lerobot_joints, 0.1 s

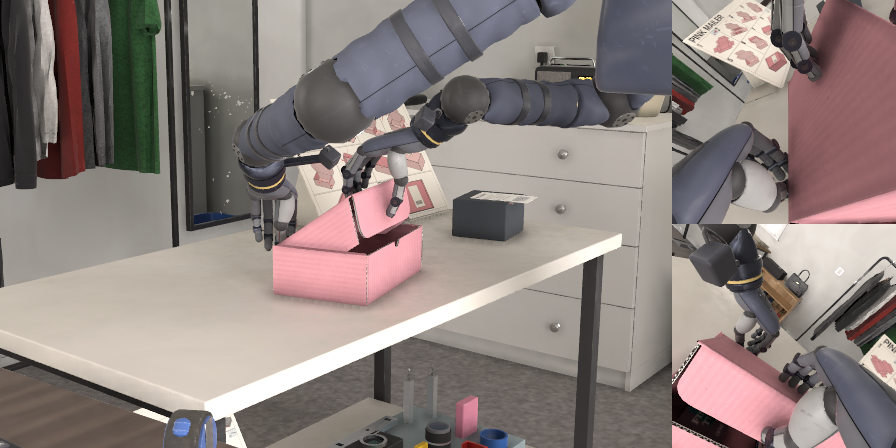R joints 45 18 -76 101 3 -70 67, 529 41 134, 23 6 -97, 94 26 24, 56, tips 15 9 125, 21 80 125, 4 82 125, -12 79 122, -28 80 109. L joints 49 31 -65 65 85 -40 -40, 624 139 62, 6 -8 -99, -58 81 -10, 3, tips 13 -38 124, 21 -56 125, 4 -56 125, -13 -57 122, -28 -59 110. Torso joints 788. Base. Camera -440 1198 413, 66 -73 -21, -74 -67 0
{"right_j1.pos": 45.3, "right_j2.pos": 18.3, "right_j3.pos": -76.5, "right_j4.pos": 101.0, "right_j5.pos": 2.7, "right_j6.pos": -70.5, "right_j7.pos": 66.6, "right_grip.pos": 59, "right_thumb_x.pos": 15.2, "right_thumb_y.pos": 9.5, "right_thumb_z.pos": 124.7, "right_index_x.pos": 21.2, "right_index_y.pos": 79.8, "right_index_z.pos": 125.2, "right_middle_x.pos": 3.7, "right_middle_y.pos": 81.6, "right_middle_z.pos": 125.2, "right_ring_x.pos": -12.3, "right_ring_y.pos": 78.7, "right_ring_z.pos": 121.7, "right_little_x.pos": -28.0, "right_little_y.pos": 80.4, "right_little_z.pos": 109.3, "left_j1.pos": 49.2, "left_j2.pos": 31.4, "left_j3.pos": -64.9, "left_j4.pos": 65.0, "left_j5.pos": 84.9, "left_j6.pos": -40.2, "left_j7.pos": -39.7, "left_grip.pos": 3, "left_thumb_x.pos": 12.6, "left_thumb_y.pos": -37.8, "left_thumb_z.pos": 123.9, "left_index_x.pos": 20.8, "left_index_y.pos": -56.2, "left_index_z.pos": 125.2, "left_middle_x.pos": 4.2, "left_middle_y.pos": -55.9, "left_middle_z.pos": 125.3, "left_ring_x.pos": -12.6, "left_ring_y.pos": -56.8, "left_ring_z.pos": 121.7, "left_little_x.pos": -27.8, "left_little_y.pos": -58.7, "left_little_z.pos": 109.5, "t1.pos": 788.2, "forward.pos": 0.0, "left.pos": 0.0, "turn_left.pos": 0.0}

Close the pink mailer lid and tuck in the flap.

{"right_j1.pos": 41.0, "right_j2.pos": 19.5, "right_j3.pos": -78.2, "right_j4.pos": 101.0, "right_j5.pos": -8.4, "right_j6.pos": -66.3, "right_j7.pos": 71.6, "right_grip.pos": 42, "right_thumb_x.pos": 15.2, "right_thumb_y.pos": 17.4, "right_thumb_z.pos": 124.6, "right_index_x.pos": 21.2, "right_index_y.pos": 78.4, "right_index_z.pos": 125.2, "right_middle_x.pos": 3.6, "right_middle_y.pos": 81.2, "right_middle_z.pos": 125.2, "right_ring_x.pos": -12.3, "right_ring_y.pos": 77.6, "right_ring_z.pos": 121.7, "right_little_x.pos": -27.9, "right_little_y.pos": 79.6, "right_little_z.pos": 109.3, "left_j1.pos": 49.1, "left_j2.pos": 31.3, "left_j3.pos": -65.0, "left_j4.pos": 64.9, "left_j5.pos": 85.1, "left_j6.pos": -40.2, "left_j7.pos": -39.8, "left_grip.pos": 4, "left_thumb_x.pos": 15.6, "left_thumb_y.pos": -36.8, "left_thumb_z.pos": 124.9, "left_index_x.pos": 20.8, "left_index_y.pos": -56.0, "left_index_z.pos": 125.2, "left_middle_x.pos": 4.2, "left_middle_y.pos": -55.4, "left_middle_z.pos": 125.2, "left_ring_x.pos": -12.6, "left_ring_y.pos": -57.6, "left_ring_z.pos": 121.7, "left_little_x.pos": -27.8, "left_little_y.pos": -59.6, "left_little_z.pos": 109.5, "t1.pos": 788.1, "forward.pos": 0.0, "left.pos": 0.0, "turn_left.pos": 0.0}
